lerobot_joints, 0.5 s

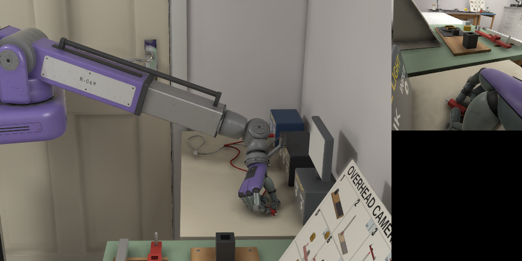R joints 20 72 192 129 74 -32, 643 -390 -2, 35 -43 -83, -77 -63 0, 0, tips 19 35 103, 19 59 103, 6 33 77, -8 29 70, -16 30 61. Torso joints 621. Base. Camera 166 -1605 720, 21 91 -36, 97 -22 0
{"j1.pos": 20.4, "j2.pos": 72.2, "j3.pos": 192.1, "j4.pos": 129.0, "j5.pos": 73.7, "j6.pos": -32.2, "grip.pos": 0, "thumb_x.pos": 18.6, "thumb_y.pos": 35.2, "thumb_z.pos": 103.1, "index_x.pos": 19.0, "index_y.pos": 59.2, "index_z.pos": 103.3, "middle_x.pos": 6.5, "middle_y.pos": 32.9, "middle_z.pos": 76.9, "ring_x.pos": -7.8, "ring_y.pos": 28.7, "ring_z.pos": 69.9, "little_x.pos": -16.5, "little_y.pos": 30.1, "little_z.pos": 61.1, "t1.pos": 621.1, "forward.pos": 0.0, "left.pos": 0.0, "turn_left.pos": 0.0}

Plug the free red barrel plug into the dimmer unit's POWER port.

{"j1.pos": 19.9, "j2.pos": 72.7, "j3.pos": 220.2, "j4.pos": 130.8, "j5.pos": 81.9, "j6.pos": -25.9, "grip.pos": 0, "thumb_x.pos": 17.5, "thumb_y.pos": 33.6, "thumb_z.pos": 103.2, "index_x.pos": 18.9, "index_y.pos": 59.5, "index_z.pos": 104.3, "middle_x.pos": 6.5, "middle_y.pos": 34.4, "middle_z.pos": 81.7, "ring_x.pos": -8.4, "ring_y.pos": 30.6, "ring_z.pos": 73.1, "little_x.pos": -16.9, "little_y.pos": 31.9, "little_z.pos": 66.8, "t1.pos": 621.0, "forward.pos": 0.2, "left.pos": 0.0, "turn_left.pos": 0.0}
